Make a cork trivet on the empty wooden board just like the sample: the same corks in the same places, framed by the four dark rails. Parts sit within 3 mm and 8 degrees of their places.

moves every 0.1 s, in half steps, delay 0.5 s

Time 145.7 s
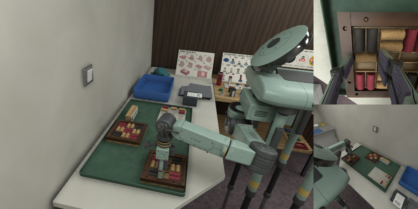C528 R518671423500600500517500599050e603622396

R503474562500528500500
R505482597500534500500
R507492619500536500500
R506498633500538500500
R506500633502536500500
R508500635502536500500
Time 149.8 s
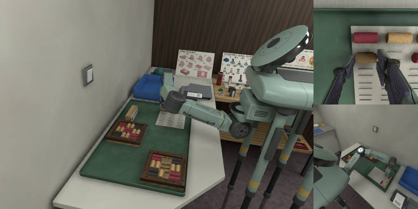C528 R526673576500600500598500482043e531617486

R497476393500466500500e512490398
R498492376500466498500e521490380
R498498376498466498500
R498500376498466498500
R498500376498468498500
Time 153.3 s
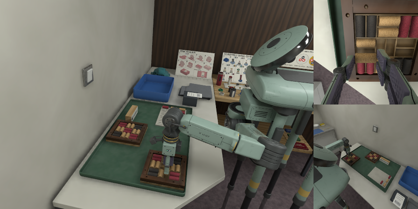C528 R524665422500600500517500599043e610617396

hold
hold
hold
hold
R500488500
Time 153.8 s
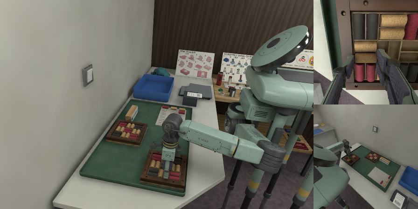C528 R524671422500600500517500599045e610620395

R501476506502502500500
R504470532500514500500
R507474560500526500500
R511482596500534498500
R513492616500534498500
R515498627500534500500
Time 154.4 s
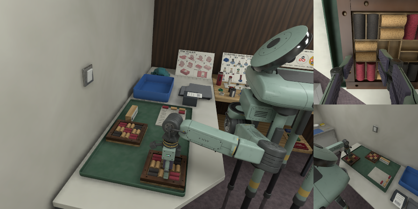C528 R524669422499600500517500599050e610620395

R515500629500534500500
R515500629502532500500
R515500629502532500500
R515500629502534500500
R515500627502534500500
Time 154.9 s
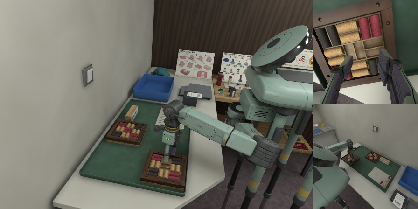C528 R527664444500600500542500591050e604616397

R515502631502534500500
R515502629502532500500e391512560
R515500629502532500500e387520571
R514500625502532500500
R514500625502534500500
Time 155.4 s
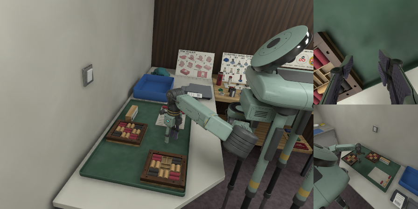C528 R531664478500600499567501574050e586611404

R515500629502534500500
R512500626502532500500e419516612
R515500627502532500500e422530620
R515502627502532500500e439518623
R515500629500534502500e456502628
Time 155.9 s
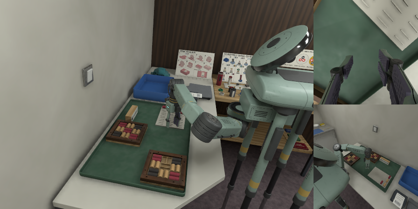C528 R535664513500600499587500550050e558611423

R515500629502534502500
R515500627502534502500
R513502620502534502500
R510502602502532502500
R506504578502528500500
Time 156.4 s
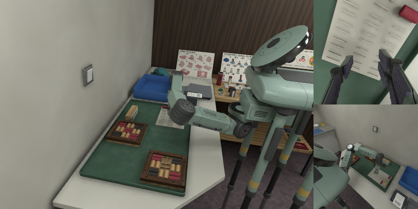C528 R539664547501600499598499521050e538612454

R504506556502524500500
R501506528
R497502509502504502500
hold
hold
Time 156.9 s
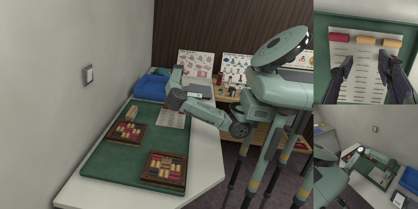C528 R543664578501600499600499490050e533613487

R500514500
R500530500
R500534500
R500526500
R500518500
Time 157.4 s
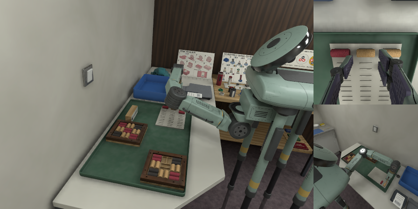C528 R543665584500600500598500482050e533615495

R500512500500500500489
R500504500
hold
R500498500
hold
